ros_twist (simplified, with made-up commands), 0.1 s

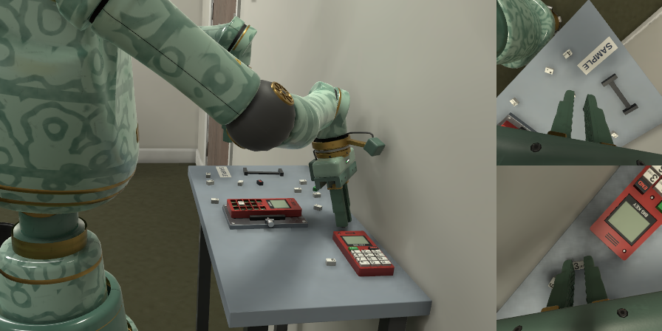R 525 -45 801, 22 -16 -96, -58 -81 1, 14. L 353 224 881, 0 -1 -100, 82 57 -1, 15. Base. Camera 160 -924 1196, 19 93 -31, 98 -18 6

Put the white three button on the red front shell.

right_twist: {linear: {x: -0.043, y: 0.011, z: 0.107}, angular: {x: -0.01, y: 0.01, z: 0.18}}
right_gripper: {position: 0.008}
left_twist: {linear: {x: 0.000, y: 0.000, z: 0.000}, angular: {x: 0.00, y: 0.00, z: 0.00}}
left_gripper: {position: 0.015}
cmd_vel: {linear: {x: 0.000, y: 0.000}, angular: {z: 0.00}}
